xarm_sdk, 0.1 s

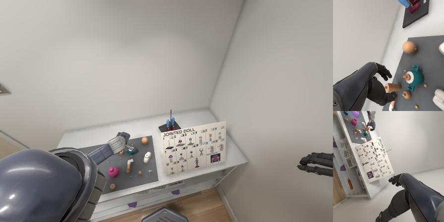R 358 -363 433, 30 -17 -94, 51 86 0, 96, tips 15 -12 123, 21 106 124, 4 106 125, -13 107 122, -28 104 102. L 383 451 108, -7 41 -91, -98 -18 0, 39, tips 15 -20 125, 24 -74 126, 6 -74 125, -10 -40 66, -22 -39 59. Base. Camera 109 30 788, 69 27 -68, 36 -93 0
right.set_servo_cartesian([358.0, -363.0, 433.3, 179.8, 20.0, 149.5])
right.set_gripper_position(850)
right.move_thumb(14.9, -12.1, 123.1)
right.move_index(21.1, 105.7, 124.2)
right.move_middle(4.0, 106.3, 125.3)
right.move_ring(-12.5, 106.7, 121.6)
right.move_little(-28.1, 104.4, 102.2)
left.set_servo_cartesian([383.4, 451.2, 107.7, -179.8, 24.3, -79.7])
left.set_gripper_position(345)
left.move_thumb(14.9, -19.8, 124.8)
left.move_index(24.1, -73.6, 125.7)
left.move_middle(6.2, -73.9, 125.3)
left.move_ring(-10.0, -40.2, 65.8)
left.move_little(-21.6, -38.8, 59.3)
base.move(0.0, 0.0, 0.0)

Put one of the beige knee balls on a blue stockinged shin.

right.set_servo_cartesian([358.3, -362.8, 433.6, 179.8, 20.0, 149.6])
left.set_servo_cartesian([361.1, 467.9, 78.7, -180.1, 27.8, -82.4])
left.set_gripper_position(347)
left.move_thumb(14.9, -20.2, 124.8)
left.move_index(24.0, -73.4, 125.7)
left.move_middle(6.2, -73.2, 125.3)
left.move_ring(-10.1, -40.2, 65.7)
left.move_little(-21.3, -38.7, 59.3)
base.move(-0.1, -0.1, 0.0)
